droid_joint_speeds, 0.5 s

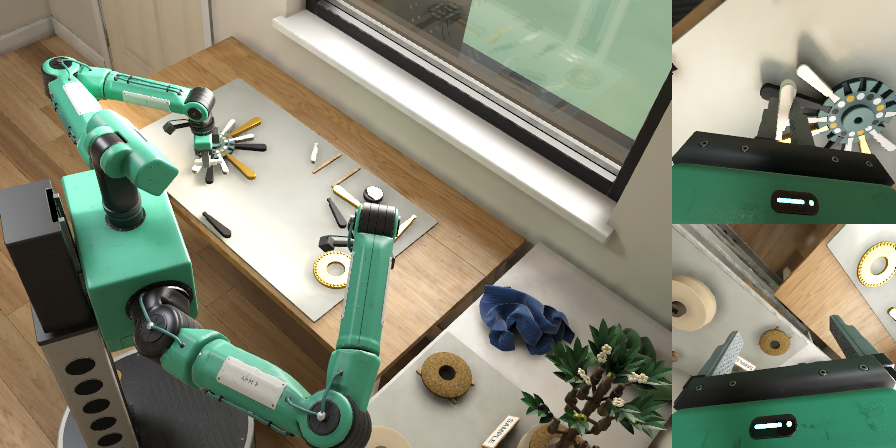R joints 118 57 -88 112 -66 106 -108, 477 -280 1111, 1 1 -100, 22 98 1, 110. L joints 98 103 -104 136 84 -86 17, 325 457 851, 1 -1 -100, 28 96 0, 15. Torso joints 536. Base. Camera 12 -1039 2317, 29 59 -75, 92 -38 6

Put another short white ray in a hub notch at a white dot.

[0.00, 0.00, 0.00, -0.01, 0.00, 0.00, 0.00, 0.00, -0.02, 0.38, -0.01, -0.31, -0.04, 0.04, -0.20, 0.92, -0.003, 0.000, 0.000, 0.000]
